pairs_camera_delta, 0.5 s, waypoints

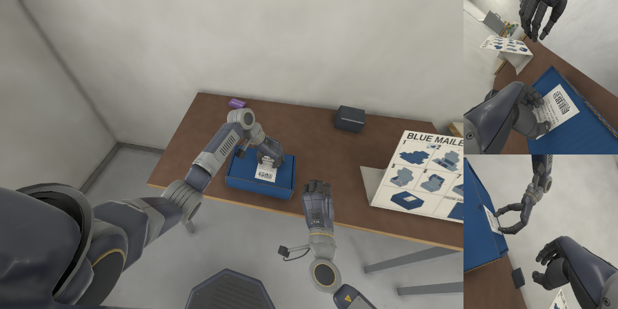R 263 118 598, 48 -30 82, -35 -93 -14, 20, tips 15 29 124, 21 64 126, 4 65 125, -13 65 121, -27 67 109. L 141 35 741, 4 52 85, -96 -23 18, 37, tips 14 -20 124, 21 -72 125, 4 -72 125, -13 -73 121, -27 -75 109. Base. Camera 1481, 0 -62 -78

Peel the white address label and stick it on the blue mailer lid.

R: position x=+6 y=+1 z=-3 rotation rx=-0.5 ry=-0.9 rz=-1.6 grip=+1 thumb thumb_x=+0 thumb_y=-1 thumb_z=+0 index index_x=+1 index_y=+0 index_z=+0 middle middle_x=+0 middle_y=+0 middle_z=+0 ring ring_x=+0 ring_y=+0 ring_z=+0 little little_x=+0 little_y=+0 little_z=+0 | L: position x=-12 y=+35 z=-22 rotation rx=-0.4 ry=-0.3 rz=+0.3 grip=-1 thumb thumb_x=+1 thumb_y=-1 thumb_z=+0 index index_x=+0 index_y=-1 index_z=+0 middle middle_x=+0 middle_y=+0 middle_z=+0 little little_x=+0 little_y=+0 little_z=+0
